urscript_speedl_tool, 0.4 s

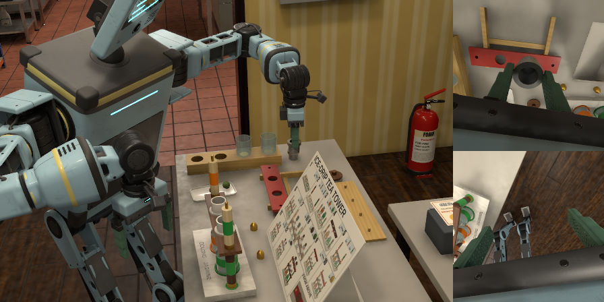R -211 739 981, 0 100 0, -67 0 -74, 110. L 165 844 1586, 0 100 0, -3 0 -100, 42. Base. Camera 1055, -3 48 88, 100 6 0

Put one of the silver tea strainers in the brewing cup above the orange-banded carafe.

speedl(in_tool([0.000, 0.000, 0.000, 0.00, 0.00, 0.00]), a=5) # right
rq_move(0) # right
speedl(in_tool([-0.125, 0.215, -0.052, 0.00, -0.01, 0.43]), a=5) # left
rq_move(170) # left
set_base([0.000, 0.000, 0.000])
